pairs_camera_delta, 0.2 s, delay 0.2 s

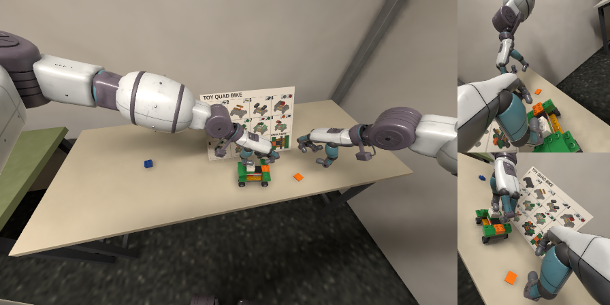R 323 17 600, 0 63 78, -59 -63 51, 26, tips 24 26 133, 25 90 135, 9 54 93. L 122 43 610, 19 62 76, -98 11 15, 23, tips 24 -28 133, 25 -88 135, 9 -54 93. Base. Head 6 51. Camera 604, 0 -63 -77

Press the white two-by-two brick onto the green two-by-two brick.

R: position x=+0 y=+0 z=-1 grip=+1 thumb thumb_x=+0 thumb_y=+0 thumb_z=-1 index index_x=+0 index_y=+0 index_z=+0 middle middle_x=+0 middle_y=+0 middle_z=-1 | L: position x=+0 y=+8 z=+10 grip=+1 thumb thumb_x=+0 thumb_y=+1 thumb_z=+0 index index_x=+0 index_y=+1 index_z=+0 middle middle_x=-1 middle_y=+0 middle_z=+0 | base forward=+0 left=+0 turn_left=+0.0
